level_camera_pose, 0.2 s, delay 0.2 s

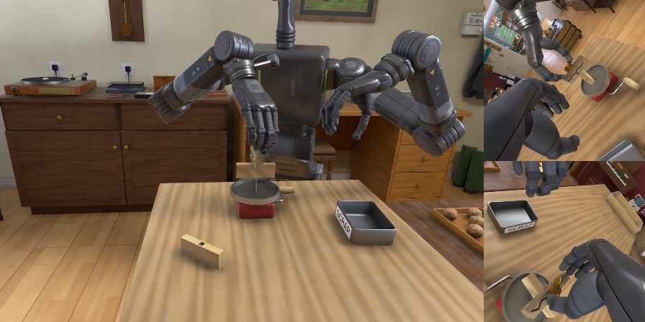R 47 215 723, -1 100 0, 50 0 -86, 41, tips 20 19 125, 21 75 126, 4 75 125, -12 76 122, -28 77 109. L 228 181 704, -17 95 -26, 98 15 -8, 44, tips 15 -18 124, 21 -76 125, 4 -76 125, -12 -77 122, -27 -79 109. Base. Camera 1153, 1 34 94, 100 -3 0
R512554431499600500550500414041t500500500i500500500m500500500r500500500l500500500 L557545426483595474598515492044t500500500i500500500m500500500r500500500l500500500 B500500500

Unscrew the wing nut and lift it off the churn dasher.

R510554425499600500550500414045t494496500
